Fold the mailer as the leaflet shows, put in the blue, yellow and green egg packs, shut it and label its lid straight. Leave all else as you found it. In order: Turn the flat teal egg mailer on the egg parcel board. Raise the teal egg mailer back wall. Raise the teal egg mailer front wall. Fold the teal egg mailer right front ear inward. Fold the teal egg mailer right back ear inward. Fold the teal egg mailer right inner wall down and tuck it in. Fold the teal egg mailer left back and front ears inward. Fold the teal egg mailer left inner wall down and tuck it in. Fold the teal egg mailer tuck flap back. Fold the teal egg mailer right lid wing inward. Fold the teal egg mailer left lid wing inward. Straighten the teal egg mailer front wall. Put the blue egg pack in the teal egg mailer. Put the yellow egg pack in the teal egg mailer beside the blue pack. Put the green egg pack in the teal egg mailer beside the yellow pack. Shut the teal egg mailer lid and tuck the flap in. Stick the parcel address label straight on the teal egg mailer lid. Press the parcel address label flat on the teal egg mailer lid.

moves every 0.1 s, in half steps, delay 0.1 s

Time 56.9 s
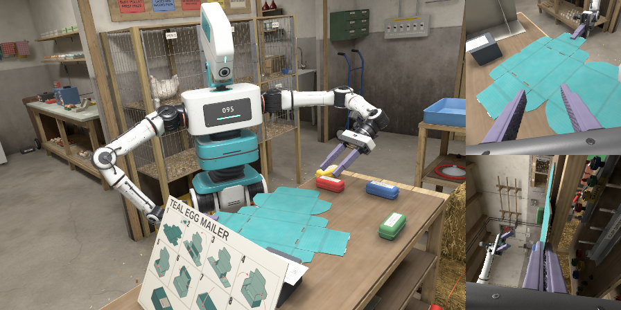C520 R467667527596499472500600499002e364604553 L571629528424557470463500593060e615583623

R458502460500472500500e509494487
R464502458500470500500e518504480
R472500457502472500500
R476500455502472500500
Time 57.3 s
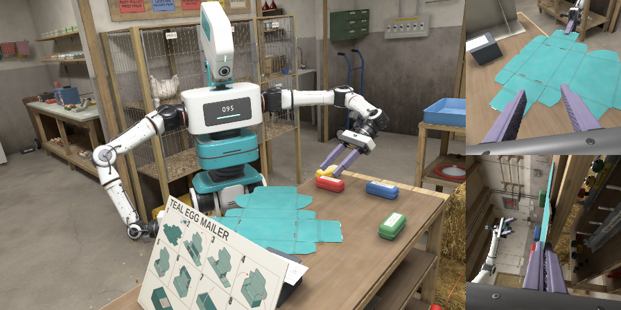C520 R458667517600500498500600500002e368602549 L571629528424557470463500593060e615582623

R482502456500472500500
R491502455500472502500
R496502459502476502500
R499502468502482502500
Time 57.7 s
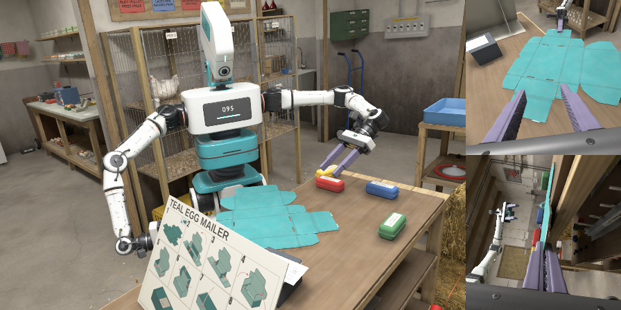C520 R455667508598500521500600500002e382608540 L571629528424557470463500593060e615582623

R502502482500490500500
hold
hold
R500502500
